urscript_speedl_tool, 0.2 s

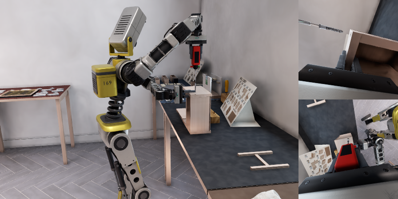R 263 156 1542, 0 100 0, -100 0 -10, 42. L 263 389 1603, 100 0 7, 0 100 0, 16. Base. Camera 1432, -1 25 97, 100 3 0

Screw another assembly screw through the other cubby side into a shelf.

speedl(in_tool([-0.001, -0.001, 0.051, 0.00, 0.00, 0.00]), a=5) # right
rq_move(181) # right
speedl(in_tool([0.000, 0.000, 0.000, 0.00, 0.00, 0.00]), a=5) # left
rq_move(255) # left
set_base([0.000, 0.000, 0.00])
